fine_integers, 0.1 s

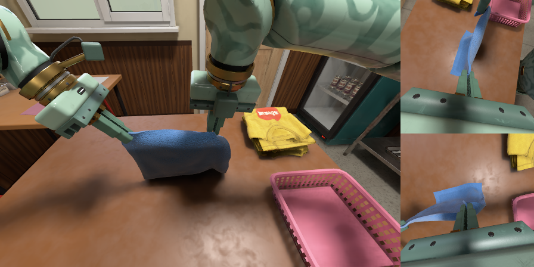R 519 -63 188, 19 8 -98, -6 -99 -10, 4. L 516 124 187, 6 -53 -85, -100 -4 -5, 4. Base. Head -6 40. Camera 264 -8 392, 76 -8 -64, -10 -99 0
51886,-6269,18780,-30352,988,-2870,371,51576,12383,18742,19484,-19023,6065,380,0,0,0,-1001,6987

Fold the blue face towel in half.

49989,-6312,17436,-30374,890,-2681,581,49657,12378,17371,19450,-19084,5906,98,1,12,-2,-1014,6986
